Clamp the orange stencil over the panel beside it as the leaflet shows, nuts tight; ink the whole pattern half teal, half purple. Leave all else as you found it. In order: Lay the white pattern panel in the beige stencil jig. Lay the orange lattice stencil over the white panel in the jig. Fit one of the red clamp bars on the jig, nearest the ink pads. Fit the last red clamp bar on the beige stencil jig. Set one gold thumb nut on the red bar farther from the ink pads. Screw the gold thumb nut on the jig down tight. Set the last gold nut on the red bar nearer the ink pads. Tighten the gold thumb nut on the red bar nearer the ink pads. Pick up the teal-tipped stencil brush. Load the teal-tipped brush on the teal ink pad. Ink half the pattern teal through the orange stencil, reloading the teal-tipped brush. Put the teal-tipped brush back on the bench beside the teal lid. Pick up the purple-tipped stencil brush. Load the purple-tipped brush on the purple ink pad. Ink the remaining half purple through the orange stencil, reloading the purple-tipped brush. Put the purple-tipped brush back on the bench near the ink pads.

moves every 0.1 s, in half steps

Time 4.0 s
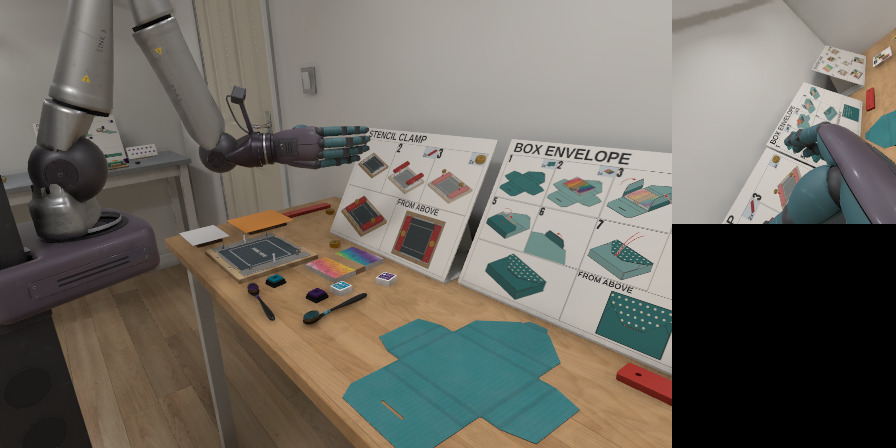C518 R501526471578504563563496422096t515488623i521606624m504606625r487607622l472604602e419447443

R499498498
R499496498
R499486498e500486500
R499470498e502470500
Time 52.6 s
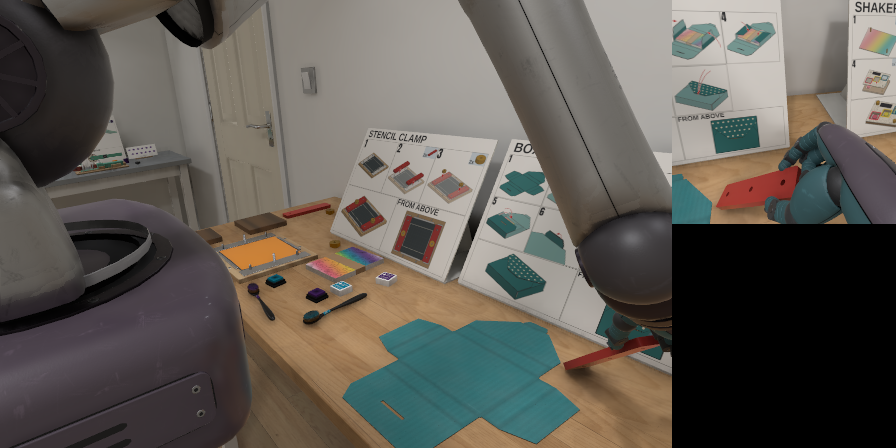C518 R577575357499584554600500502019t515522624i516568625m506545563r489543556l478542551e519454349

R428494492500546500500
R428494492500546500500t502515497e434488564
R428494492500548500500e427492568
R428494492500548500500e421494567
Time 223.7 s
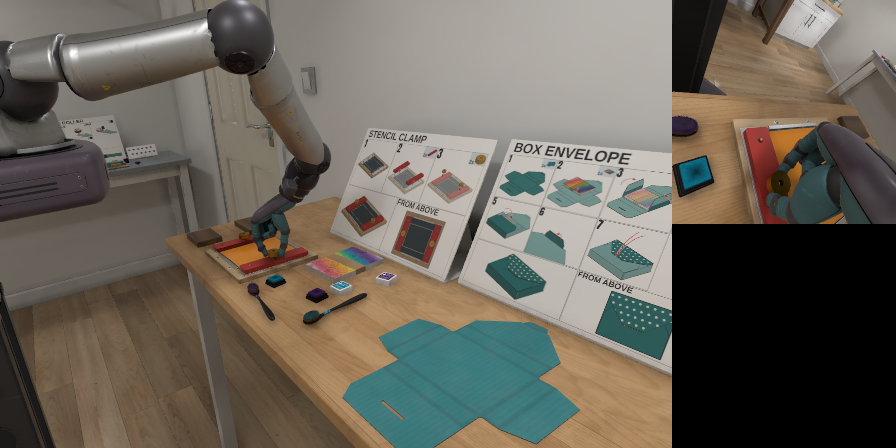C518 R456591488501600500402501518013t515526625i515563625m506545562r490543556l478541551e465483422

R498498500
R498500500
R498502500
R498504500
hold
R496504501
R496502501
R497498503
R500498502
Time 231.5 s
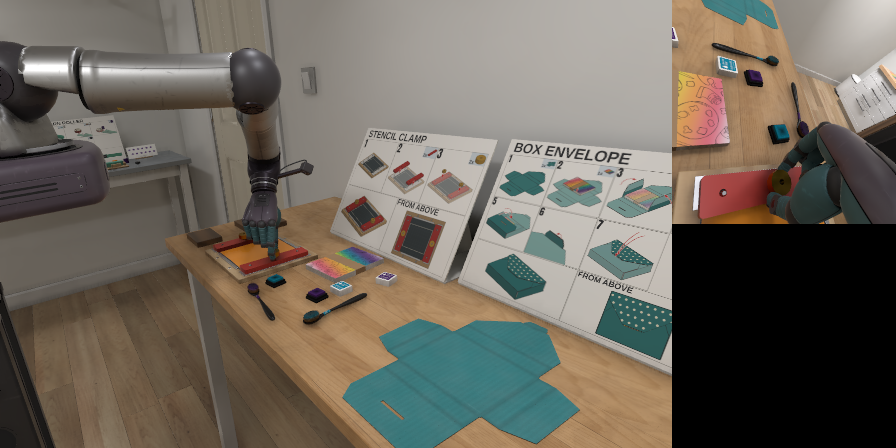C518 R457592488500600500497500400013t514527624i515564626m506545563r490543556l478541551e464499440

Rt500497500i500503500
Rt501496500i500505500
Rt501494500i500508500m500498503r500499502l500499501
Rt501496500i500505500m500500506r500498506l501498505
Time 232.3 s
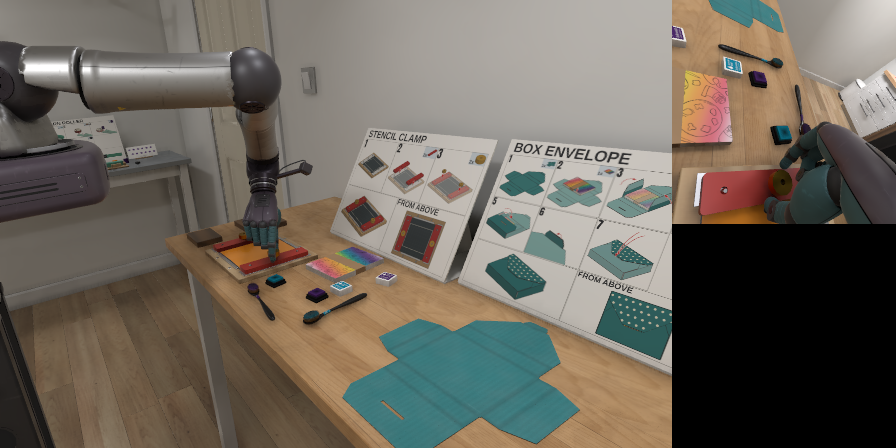C518 R457592488500600500504500400022t515521624i515572626m507543573r490541562l478539556e464498440

R499498498500416500500r500500502l501500502
R500498498500388500500m500500501r500500502
R500498500500370500500r500500502l500500502e500444502
R500498500500366500500r500500502l500500502
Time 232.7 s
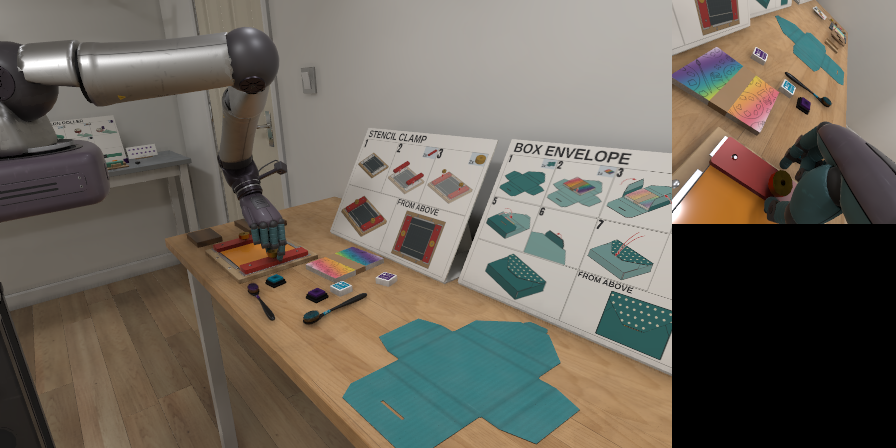C518 R457592488500600500565500424021t515521624i515572626m507543574r490541564l478539558e464490442

R499498498500364500500
R499498498500364498500r500499501e497432470
R497498497500364498500
R496498499500364500500e496432441
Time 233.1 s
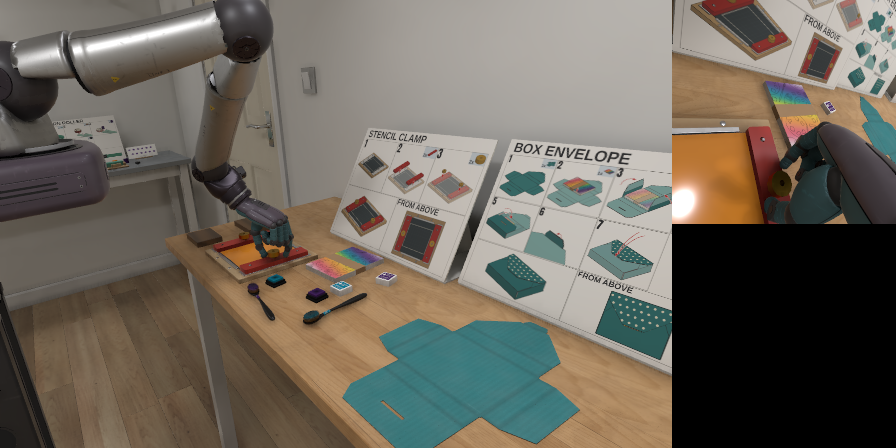C518 R457592488500600500599500486021t515521624i515572626m507543574r490540566l478539560e464478437

R498498500500364500500
R498498500500364500500e490442423
R498498500500362500500
R499498498500362500500
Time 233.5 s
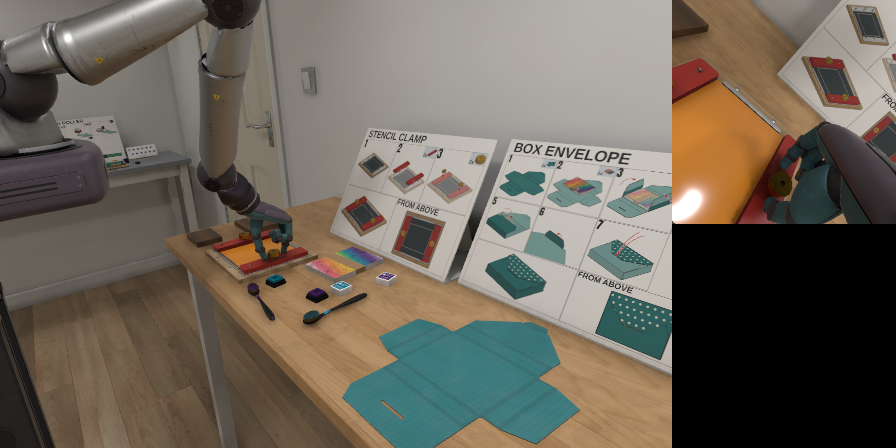C518 R457592489500600500570500572021t515521624i515572626m507543574r490540566l478539560e462468426

R499498496502362500500
R499500496502364500500
R502500492500364500500
R506500493500364500500e502584410
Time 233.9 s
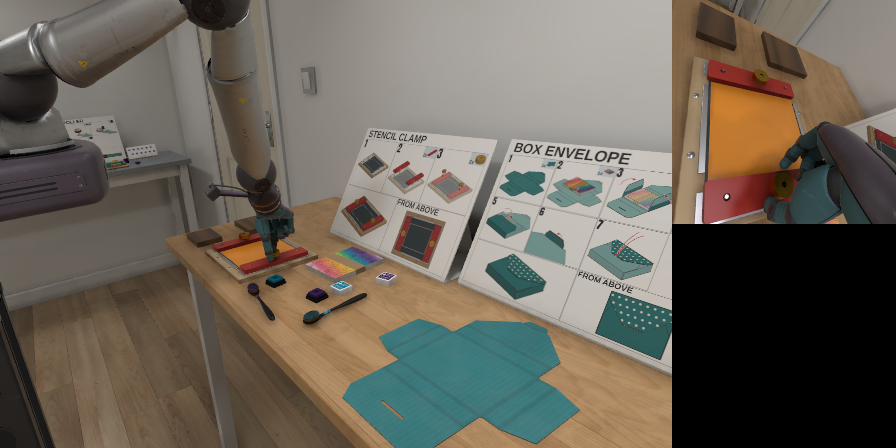C518 R456592489500600500493500600021t515521624i515572626m507543574r490540566l478539560e461469409

R508498494500364500500
R506496500502364500500
R506496501502364500500
R503498503500368502500t500505500i500494500
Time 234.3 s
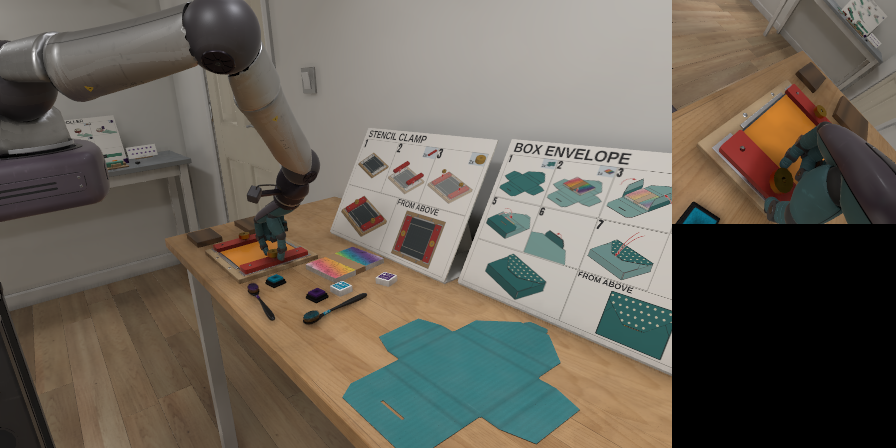C518 R457592488501600500422501562021t515522624i515572626m507543574r490540566l478539560e463483406

R501498504500388502500
R501496504500414502500t500505500i500494500
R501496502500448502500t500504500i500499500
R500498500500480502500t500504500
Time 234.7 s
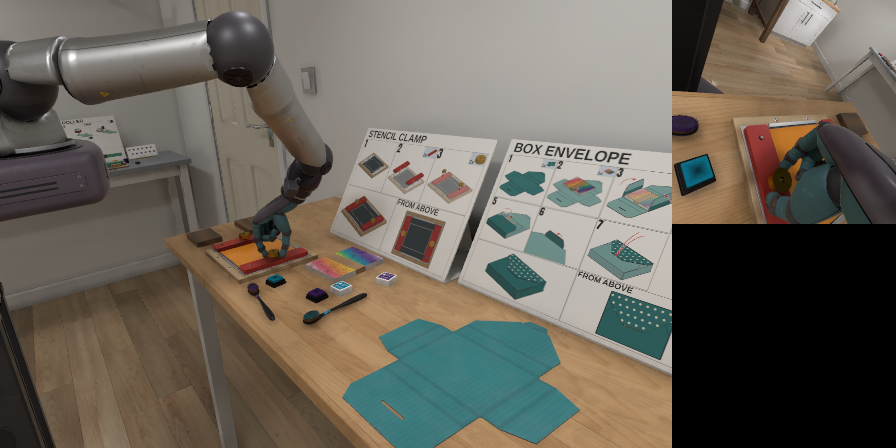C518 R457592488500600500402500519014t515527624i515569626m507543574r490540566l478539560e465487418

R500500500500516500500t500507498i501489497
R500500500500548500500t502522492i504473491m500500498r500501498l501500498
R498498500500584500500t504536483i507461481m500500497r500500497
R500498500500614500500t506540480i509458478m500500497r500500497l501500497
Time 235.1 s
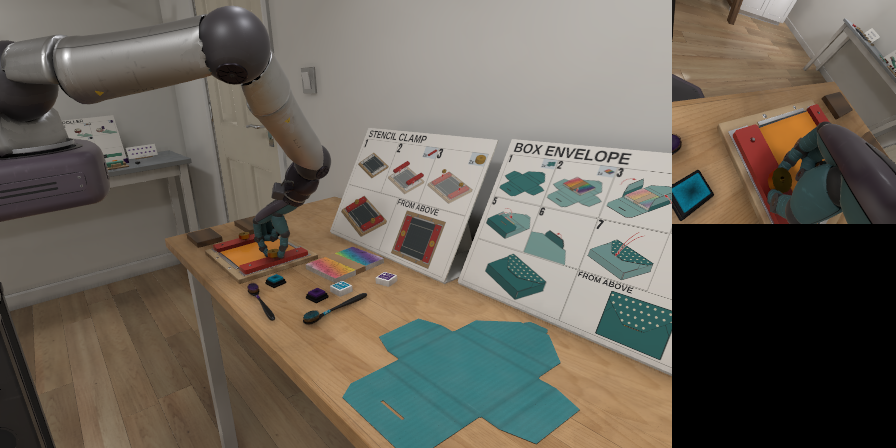C518 R457592488500600500413500549009t515530624i515566625m507543572r490540564l479539558e465486413

R500498500500630498500m500500497r500500497
R500498500502636499500m500500497r500500497l501500498
R498498500502638499500t504536483i508462481m500500497r500500497l500500498
R498496501502638500500t503533485i507465484m500500497r500500497l500500498
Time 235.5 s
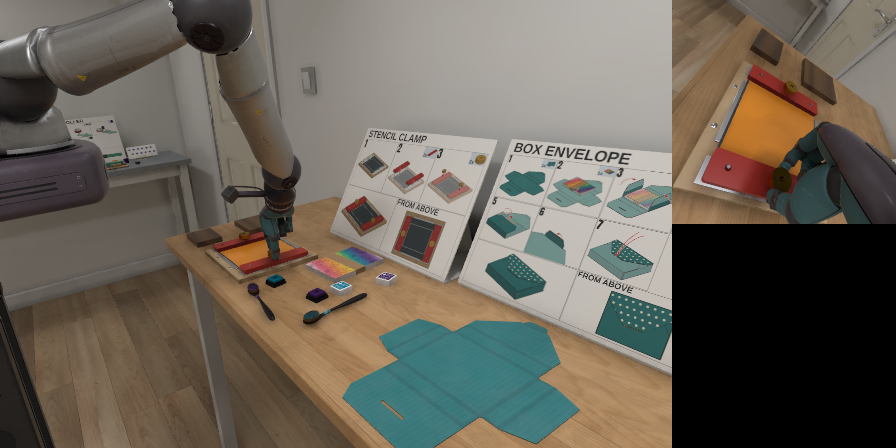C518 R457592488500600499476501597009t516530624i515565625m507543568r490540560l479539555e462476403

R497496503502638500500t502529488i506469487m500500497l500500498
R500496502502638499500t502526490i505472489m500500497r500501497l500501498e499438609
R500496502500638498500t502524491i504477491m500500497l500501498
R500498498499638498500t503523492i503481493m500501498l500501498e505496611
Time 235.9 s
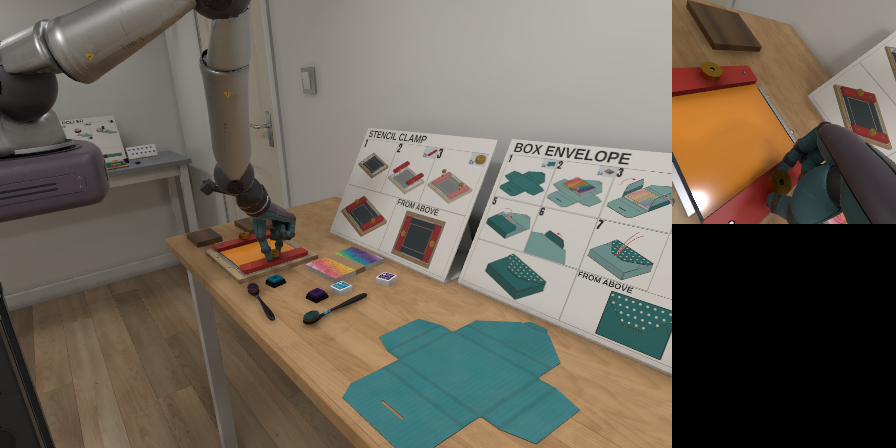C518 R457592488498600501556500583011t514527624i515563625m507543564r490541557l478540552e461465419

R500498498499636498500t503522493i502483494r500501499
R500498498497636497500t504522493i503482494m500501499l500501499e507542595
R499498498497636497500t504527491i504479493r499502499
R498498500496638499500t504528490i504479492e506560574
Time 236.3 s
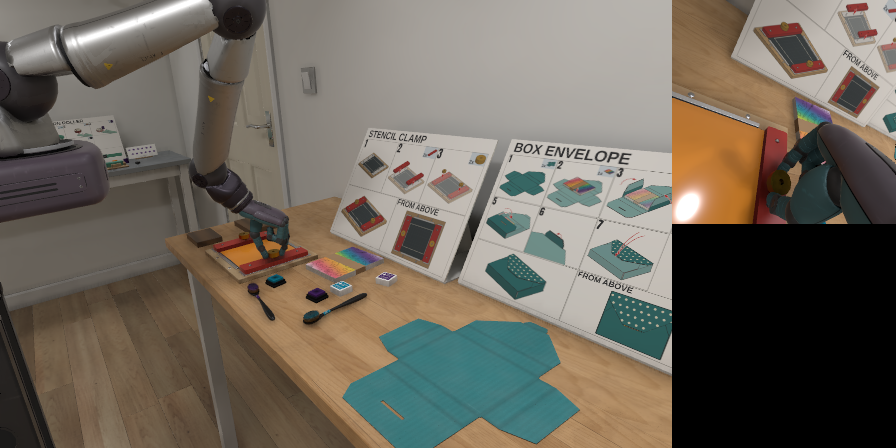C518 R457592488500600501599500515012t515527624i516563625m507545563r490542556l478541551e463470435

R498498500498638500500
R498498501500638500500t504525492i502480492e505566545
R498498501500636500500
R498498501500638500500t504526491i502479492e503568521
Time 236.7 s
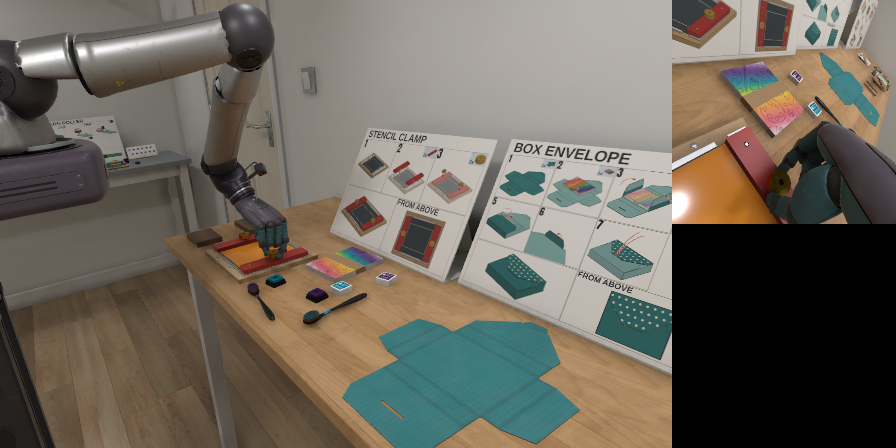C518 R457592488501600501578500437012t515527624i516563625m507545563r490543556l478542551e463481443

R498498501500638502500
R500498502500634502500t504525492i503481493
R500498502500614502500e502552490
R500498502500590500500
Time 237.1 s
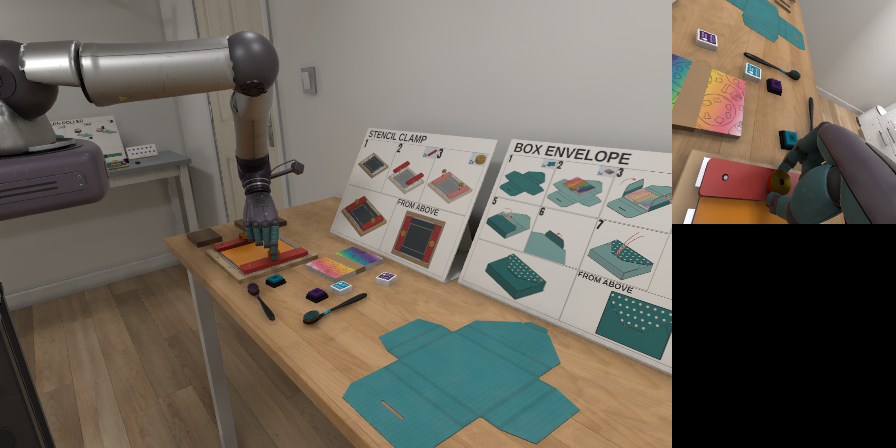C518 R457592488500600499514499401012t515527624i515563625m507545563r490543556l478542551e464492444

R500498502502554500500t504523492i503482493
R500498500502526500500
hold
Rt504528490i504479492
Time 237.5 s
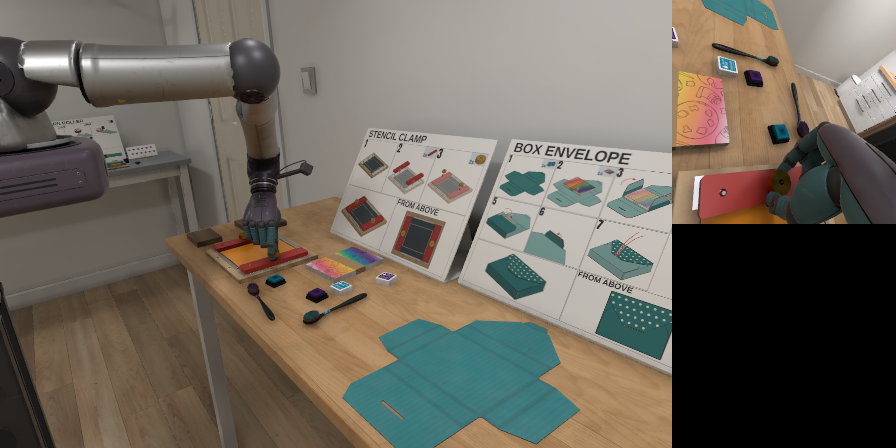C518 R456592488500600499497499400012t515527624i515563625m507545563r490543556l478542551e464494442

Rt504531488i504476490
Rt503524492i503481493
Rt501508498i501493498
Rt500499500i500501500
Rt500497500i500503500
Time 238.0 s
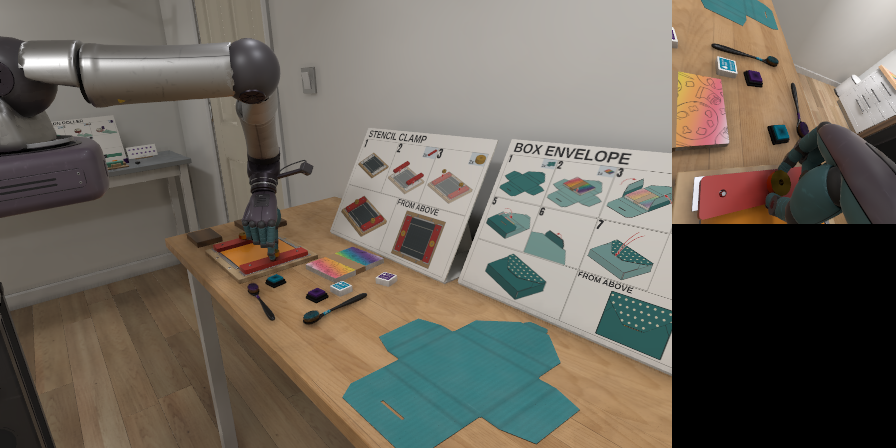C518 R457592488500600499497499400015t515525624i515565625m507545563r490543556l478542551e464494442

R501498502t500496500i500505500
Rt500495500i500507500m500501503r500500503l500499501
Rt500497500m500499506r500499504l501498505
Rt500499500m499500506r500498507l500499504
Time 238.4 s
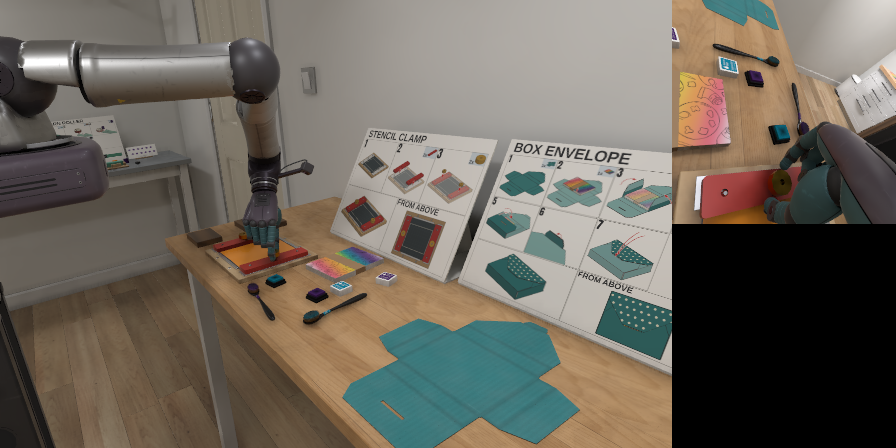C518 R457592488500600500497500400022t515521624i515572625m507544567r490542559l478540554e464494442

R498500500500496500500m499500506r500499504l500499503
R498500500500478500500m500500505r500501503l500500502
R499500498500452500500m500499504r500500502
R499498498500416500500m500499503r500500502l501500502
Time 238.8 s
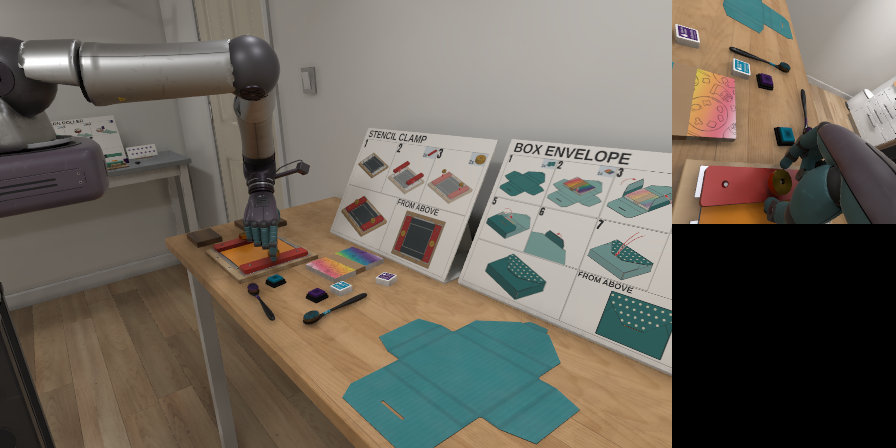C518 R457592488500600500514500401022t515521624i515572625m506544573r490541564l478540557e464493443

R500498498500388500500
R500498500500370500500r500500502l501500502e497450505
R500498500500364500500
R498498500500364500500r500499501
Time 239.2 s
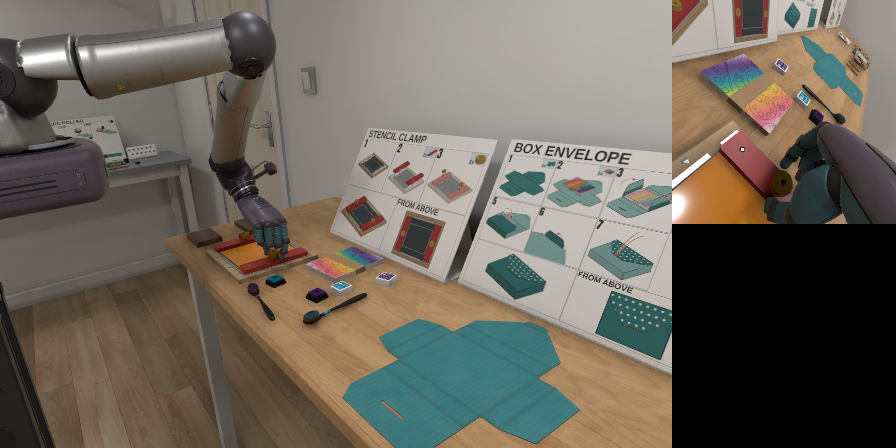C518 R457592488500600500579500439022t515521624i515572625m506543574r490541566l479540559e464484444

R499498498500364500500e496434474
R497498497500364500500l500499501
R496498499500364500500e497438448
R498498500500364500500
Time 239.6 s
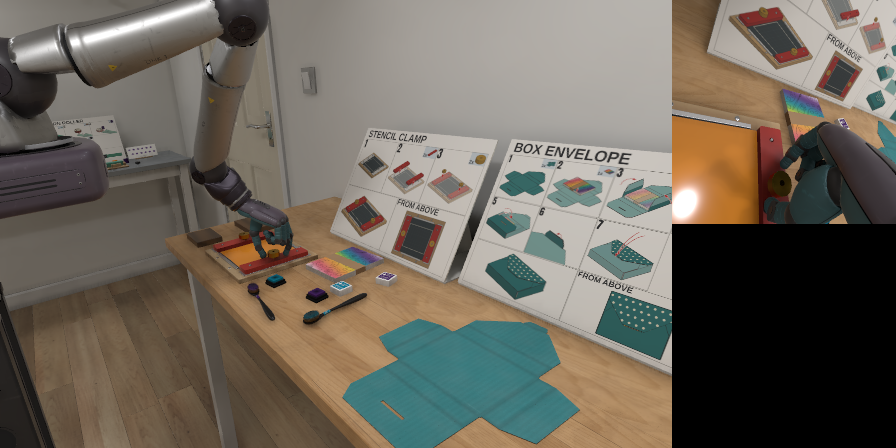C518 R457592488500600499598500517022t515521624i515572625m506543574r490540566l478539560e463472439

R498498500502364500500
R499498498502364500500e493458412
R497498497502364500500
R499500496502362500500
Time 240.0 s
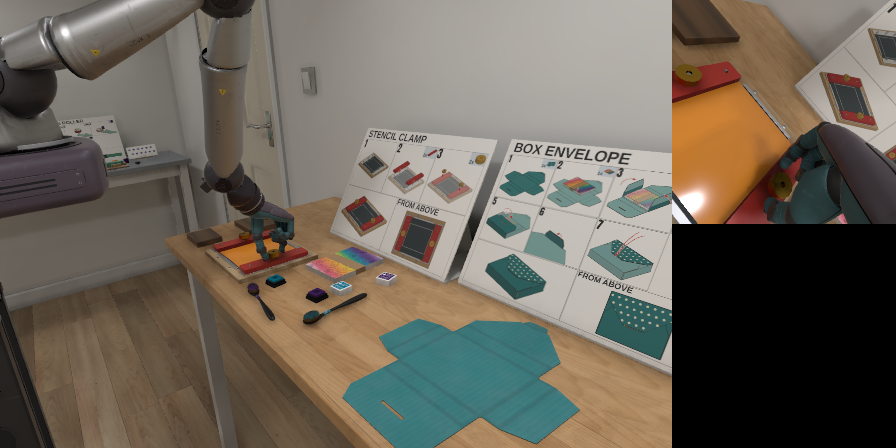C518 R456592489500600500554500584022t515521624i515572625m506543574r490540566l478539560e462464425

R500500494500362500500
R504502493500364500500
R506500491500364498500e500602385
R510500492500364498500
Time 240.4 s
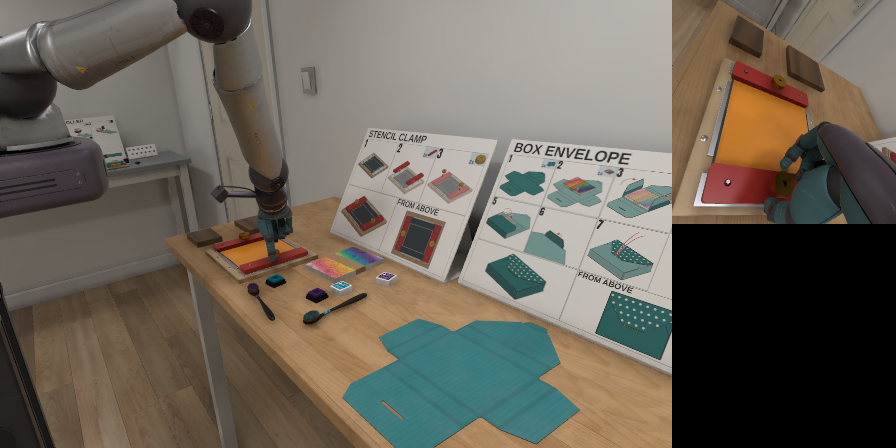C518 R456592488501600499473501596022t515521624i515572625m506543574r490540566l478539560e462473405

R509498496502364500500
R506498501501366502500
R503496503500368502500t500505500i500495500
R501496504500388502500i500490500
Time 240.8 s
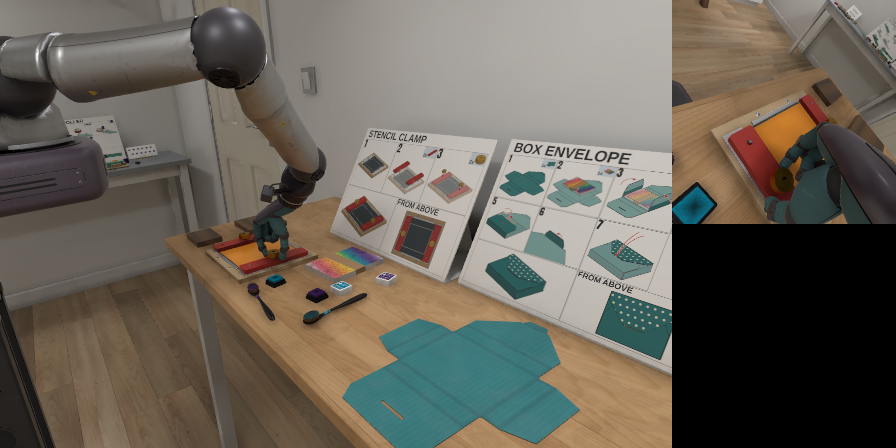C518 R457593487501600500411501546019t515523624i515570625m506543574r490540566l478539560e464487408

R501496504500414502500t500505500i500494500
R501498502500448502500t500504500i500501500
R500498500500480502500t500504500
R500498498500516500500t500504500
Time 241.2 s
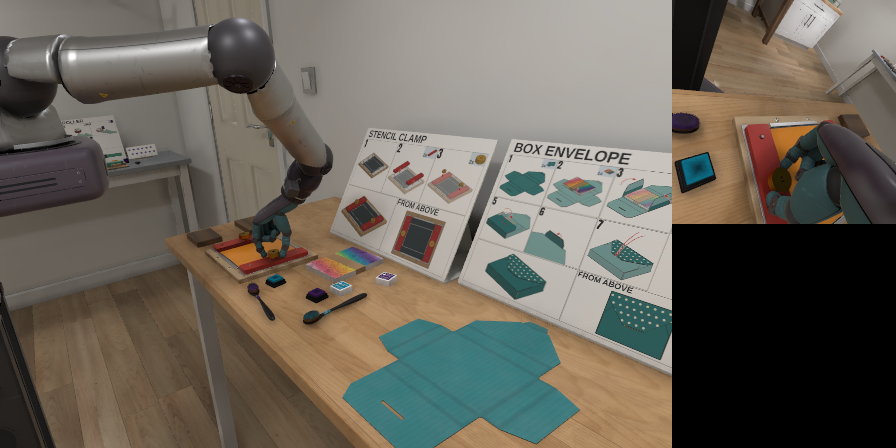C518 R457592488500600500402500519015t515528624i514573626m506543574r490540566l478539560e466489417

R498498500500548500500t501514496i503480495m500500499r500500499l501501499
R498500500500584500500t503528489i505466488m500500497r500500497l501500497
R498500500500612500500t504529488i506467487l501500497e483476413
R500498498500630500500t505530487m500500497r500500497l501500497
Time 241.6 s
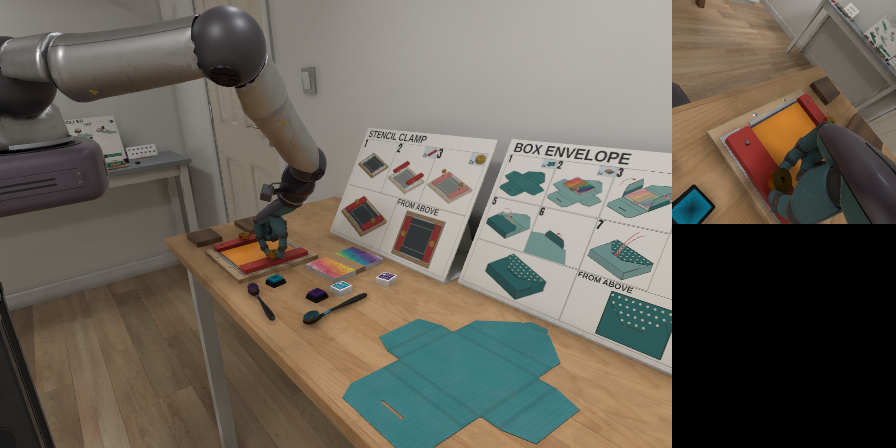C518 R457592488501600499423501564010t514530624i515566625m506543571r490540563l479539557e464487408

R500498500502638500500t506532486i506469487m500500497r500500497l501500497
R500498502502640500500t506533485i506468486m500500497
R498498501502640500500i506467486m500500497r500500497l500500498
R497498503502640500500t505535484i506467485m500500497l500501498e499396609
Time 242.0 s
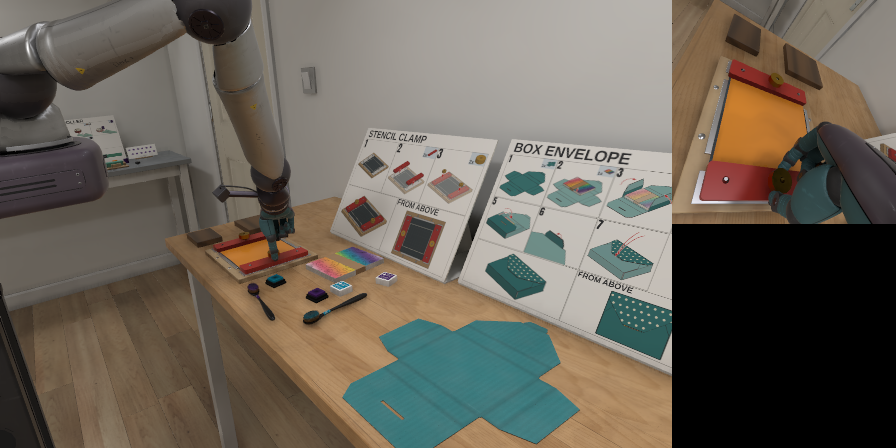C518 R457592488499600499495501600010t512529624i516564625m506543568r490540560l479539554e462473405

R500498502502640499500t507537483i506467485m500500497r500501498
R502498500501642496500
R504496499499640496500t512534486i504472488m500501498r500501498l500501498e498488630
R503498497499640498500t511531488i504476490m500501498
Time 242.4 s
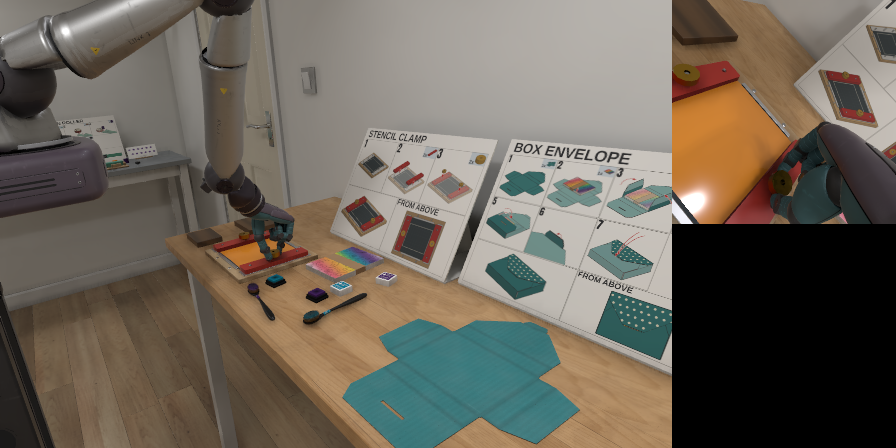C518 R457592488499600501571500571011t511528624i516563625m506544565r490541558l479540552e462464427

R503498497499640498500t511528490i504480492r500501498
R500498498499640498500t508525492i503482494m500501498l500501499e500548589
R498498500497638497500t507523493i503484495r500501499
R498498500498638500500t506522493i501485495r499501499e502562556
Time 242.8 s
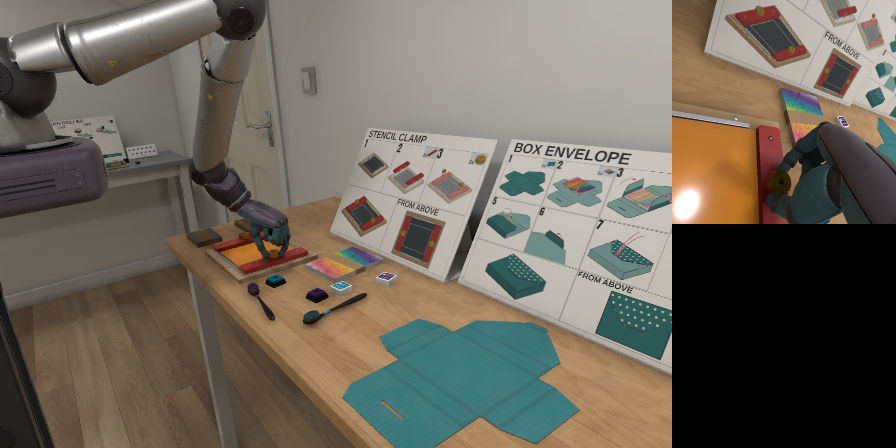C518 R457592488500600501600500495012t514527624i516563625m507545562r490542556l478542551e462470442

R498498500498640500500i502485495
R498498500498640500500t506524492r500501499e506566526
R498498500498640500500t506528490i503481493
R498498500500640500500t507530489i504479492r500501500
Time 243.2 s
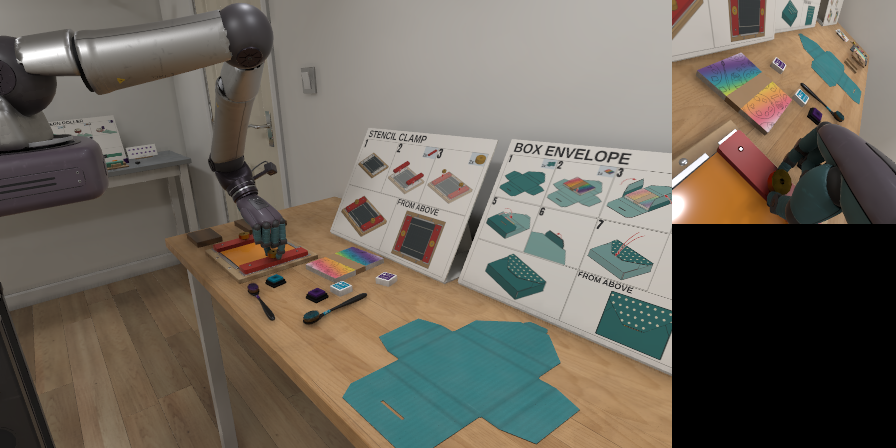C518 R457592488500600500564500423012t515528624i515564625m507545562r490543556l478542551e463481447

R500498500500636500500t507530488i504477491
R500498500500616500500
R500498500500590500500t506531487i504475490e506540483
R500498498500556500500
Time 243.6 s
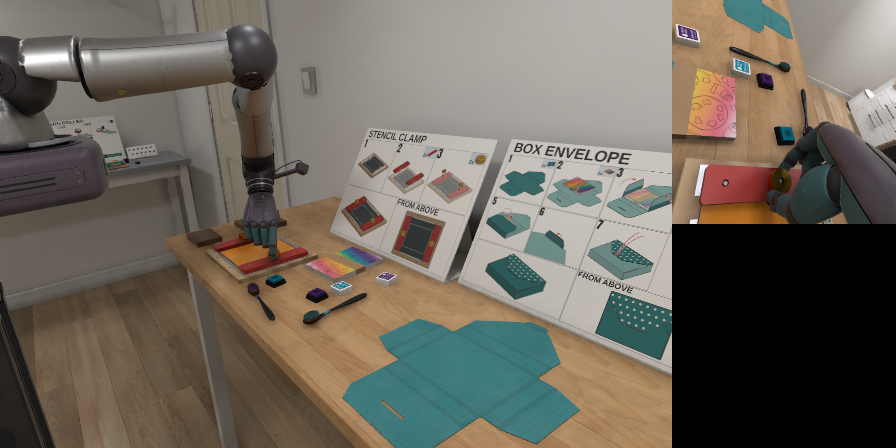C518 R456592488501600500504500400011t515529624i515565625m507545562r490543556l478542551e463489446

R500498498
Rt506529489
hold
Rt505527490i504476491
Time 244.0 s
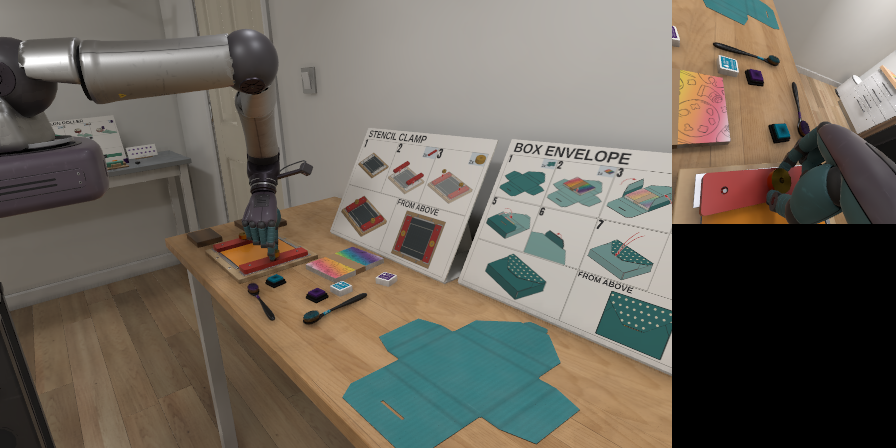C518 R456592488500600500497500400011t516529624i515565625m507545562r490543556l478542551e464491445

Rt504520493i503482494
Rt501507498i501494498
Rt500499500i500501500
Rt500497500i500503500
Rt500496500i500505500
Rt500493500i500507500m500499505r500498503l500499504
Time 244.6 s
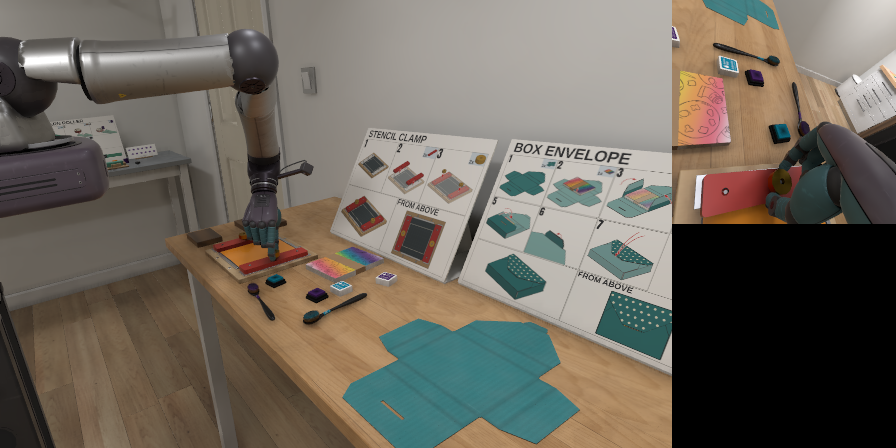C518 R457592488501600500497500400016t515525624i515568625m507545562r490543556l478542551e464491445

Rt500495500i500504500m500498507r500497504l500499503
Rt500498500m500499508r500499505l501498506
R498498500500496500500m500500506r500499503l500499503
R499498498500478500500m500500505l500500503
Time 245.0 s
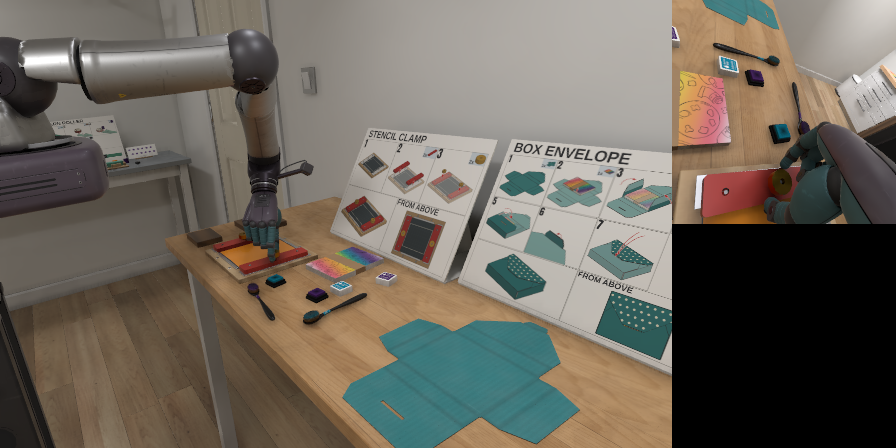C518 R457592488500600500497500400022t515521624i515572625m507543571r490541561l478540556e464491445

R500498498500452500500m500500502r500500502l500500502
R500500498500416500500m500500502r500500502
R498498500500388500500r500500502
R498498500500370500500r500500502l501500501e494450509
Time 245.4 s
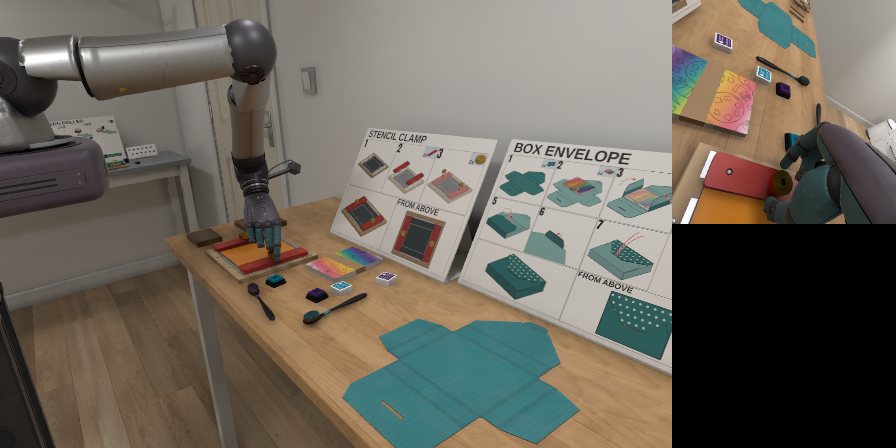C518 R457592488500600500539500408021t515521624i515572625m507543574r490540563l478540558e463485447

R498498500500366500500r500500502
R499498498498364500500r500500502
R499498498498364500500l500499501e495442478
R499498498500364500500
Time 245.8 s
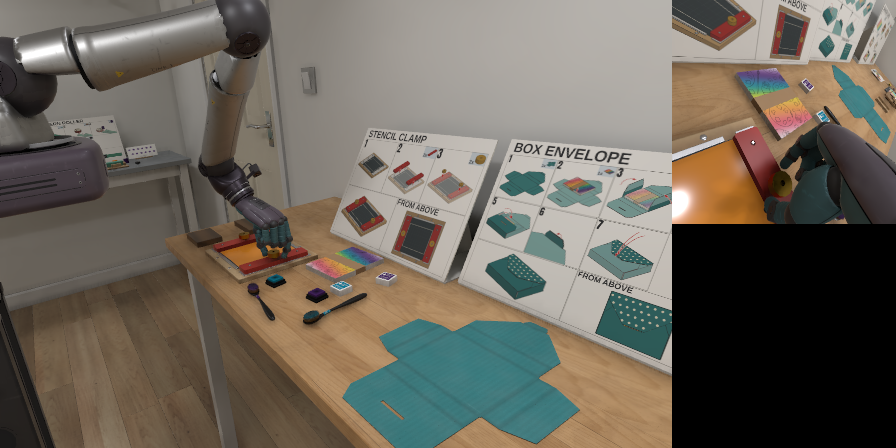C518 R457592488500600500594500466021t515521624i515572625m507543574r490540566l479539559e462475446

R499498498500364500500e499444446
R498498500502364500500
R498498500502364500500e497454421
R498498500502362500500
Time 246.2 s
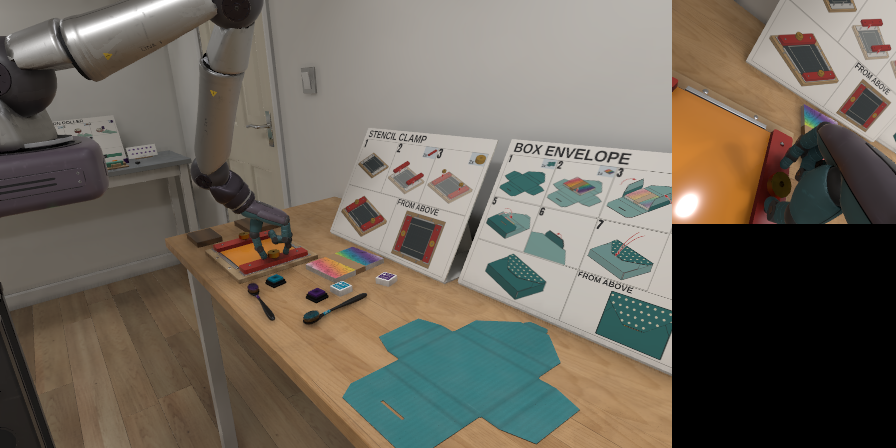C518 R457592489500600500589500546021t515521624i515572625m507543574r490540566l478539560e462466436

R497498497500362500500
R497498495500362500500
R500500494500364500500
R502502492500364500500e503592340
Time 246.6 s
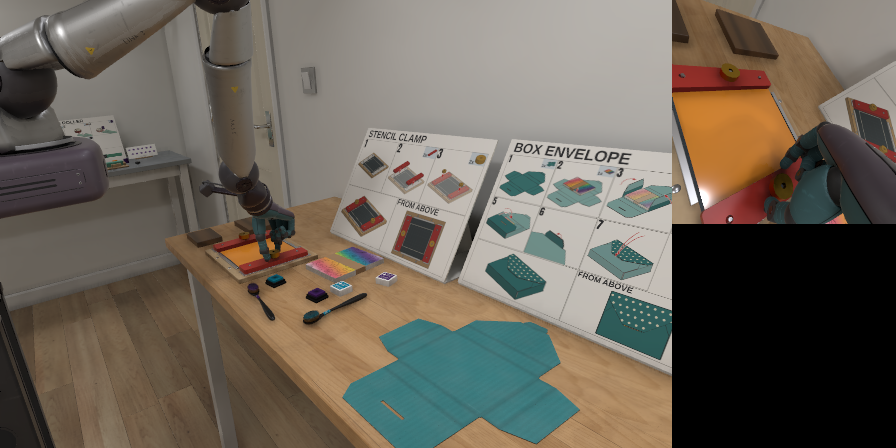C518 R455592489499600500524500597021t515521624i515572625m507543574r490540566l478539560e461464418

R508500492500364498500e500624360
R512498493502364499500
R511498497502366500500
R506496500501366502500
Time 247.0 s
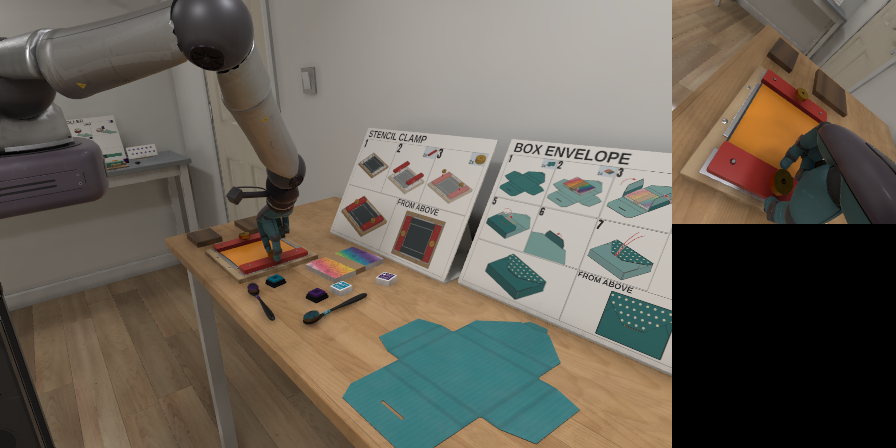C518 R456593488501600499445501583021t515522624i515572625m507543574r490540566l478539560e462484401

R503496503500368502500t500505500i500495500
R501496504500388502500t500504500i501497500
R501496504500412502500t501517496i502484496m500500498r500500498l500501498
R500496502500448502500t499503500i500501500m499500500r500500501l501500500
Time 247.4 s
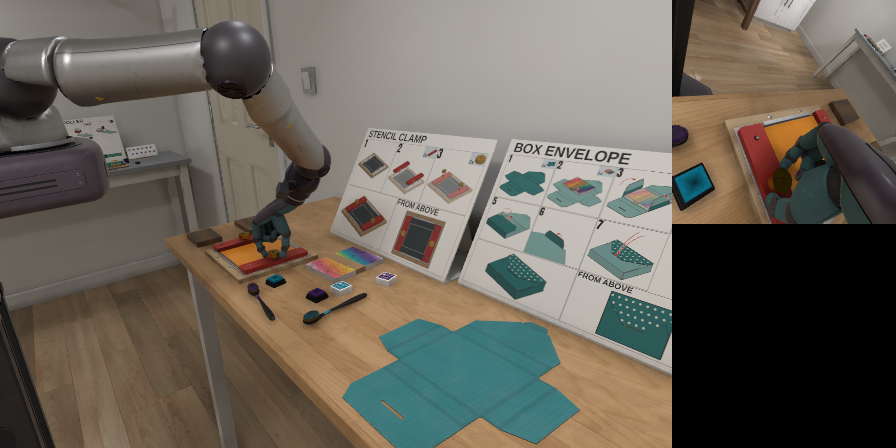C518 R457592488501600500404501528014t516527624i515570625m507543574r490540565l478539559e465491413

R500498498500480502500i501497500r500500501
R501498496500516502500t500515496i503481495m500500499r500500499l500500499
R500500498500548500500t503532487i505466487m500500497r500500497l500500497
R500500500500584500500t506539481i507462481e489490427
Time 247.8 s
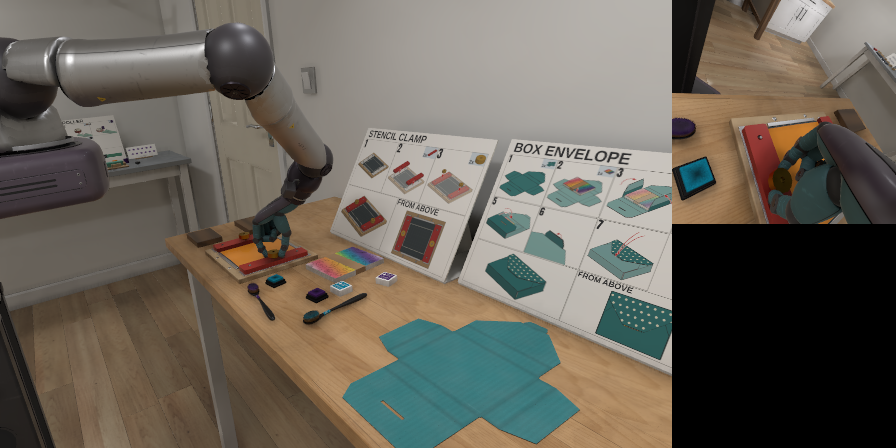C518 R457592488500600500404500529010t514530623i517566625m506543572r490540564l479539558e465491414

R500498500500614500500m500500497r500500497l501501497
R500498500500630500500t508539481i505462480m500500497r500500497
R500498502502636499500m500500497l501501498
R500498502502636499500m500500497r500500497l500500498
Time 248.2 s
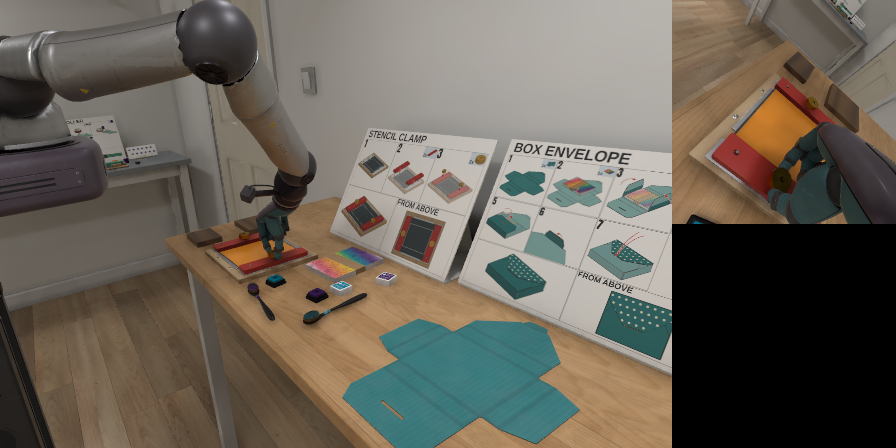C518 R457592488500600499447501585009t516530624i515566624m506543568r490540561l479540555e462484401

R498498501502634499500t505537482i507464482m500500497l500500498
R497498503502634500500t504536482i506465483m500500497r500501497l500500498
R499498504502636499500t504535483i506466484m500500497l500501498e497406660
R501498502502638499500t505535484i506468485m500501498
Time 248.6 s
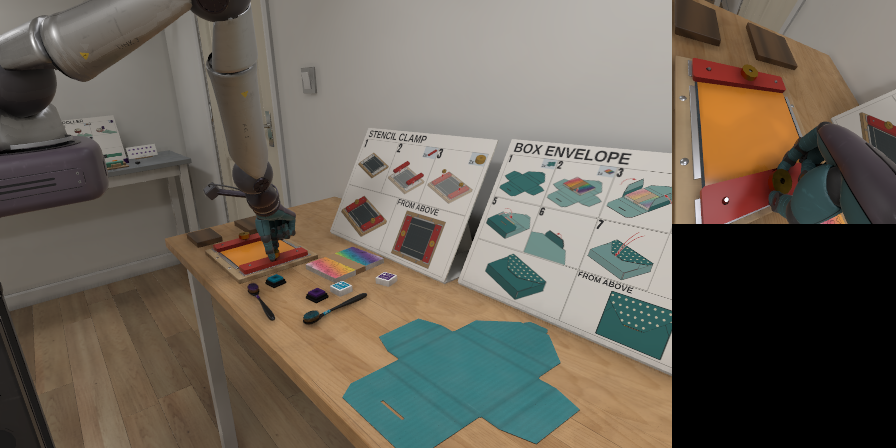C518 R456592488498600500525500597010t512529624i517564624m506543565r490541558l479540552e462464417

R504498501499638496500i504470486r499501498
R504498499497638497500t509535485i504472487m500501499l500501499e493504628
R502498499497638497500t509534486i505473488m500501499r500501499
R500498498497638497500i504474488r500502499
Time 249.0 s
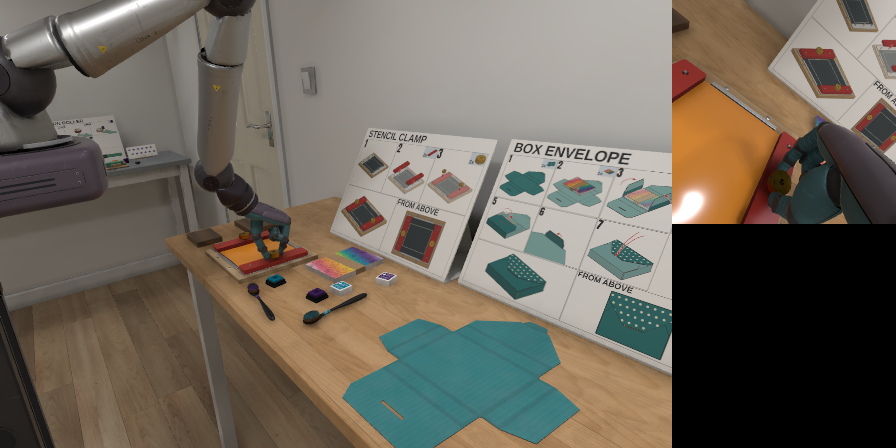C518 R457592488499600501589501546011t514528624i515563624m506545563r490542556l478542551e460463439

R500498498499636498500t507533486i505474489e496544575
R498498500498636500500t504533487i505475490
R498498500498638500500e502558540
R498498501498638500500
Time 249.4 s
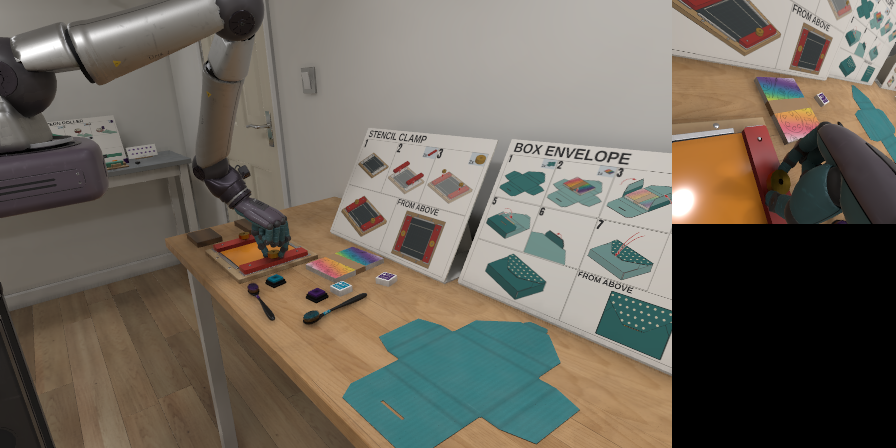C518 R457592488500600501594500466012t516528624i515563624m506545562r490543556l478542551e460471450

R500498502500638500500t503531488i505476490
R500498502500638500500t503530489i504477491e511564499
R500498502500636500500t505532487i501476489
R500500500501618502500t510539482i499469484
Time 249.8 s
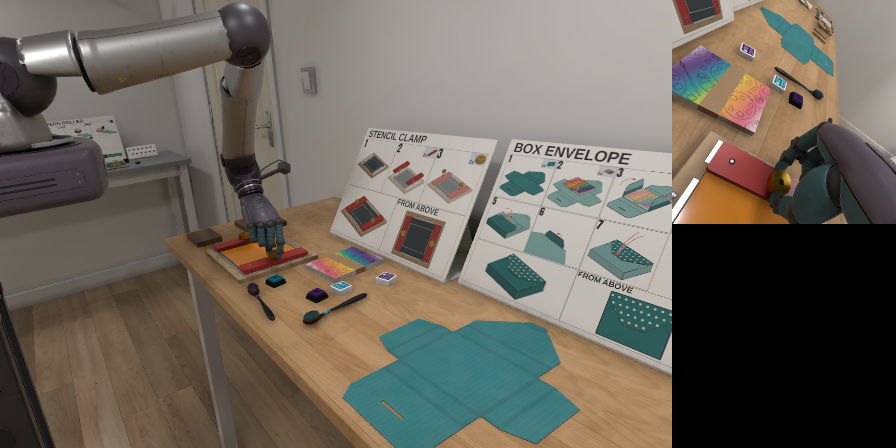C518 R457592488501600500539499408011t512528624i517563625m506545562r490543556l478542551e462481451

R498498500501594502500t510539482i504470485
R498498500501558502500t507535485i505473488
Rt506533486i505474489
Ri503475489
